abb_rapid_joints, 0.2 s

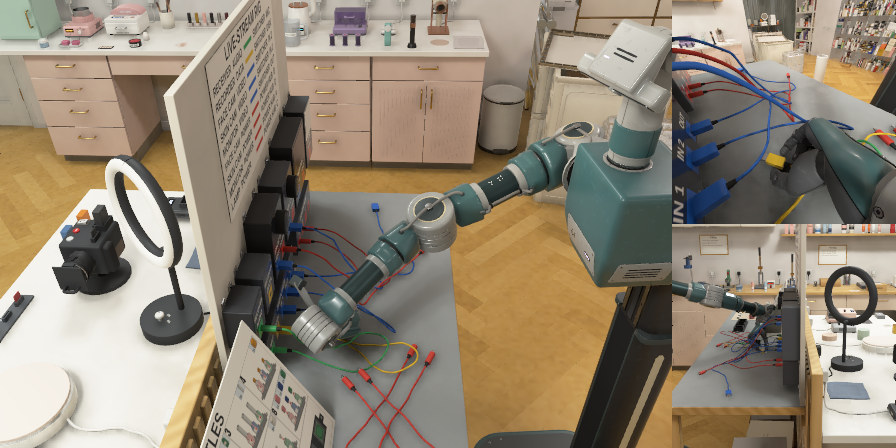R joints 73 -12 -107 26 -110 114 21, 595 -67 14, 31 -52 -79, -86 -52 1, 13, tips 17 27 124, 15 66 125, 6 44 74, -10 40 66, -22 39 60. Torso joints 732. Base. Camera 576 896 972, 0 -81 -58, -100 3 -3
MoveAbsJ [73.2,-11.8,-107.3,26.2,-110.3,113.9,20.6], vmax, fine, tool0;
g_MoveTo 13.0;
Set_thumb [16.8,27.1,124.4];
Set_index [15.3,66.5,125.3];
Set_middle [6.3,43.7,74.2];
Set_ring [-10.2,40.1,65.9];
Set_little [-21.5,39.3,59.5];
Set_torso [732.5];
Set_base [0.0,0.0,0.0];

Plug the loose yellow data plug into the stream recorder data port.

MoveAbsJ [72.7,-13.3,-107.8,22.8,-110.4,113.8,18.1], vmax, fine, tool0;
g_MoveTo 11.4;
Set_thumb [14.8,29.1,124.4];
Set_index [15.4,64.5,125.3];
Set_middle [6.3,43.8,74.4];
Set_ring [-10.3,40.0,65.9];
Set_little [-21.3,39.3,59.9];
Set_base [0.1,0.0,0.0];
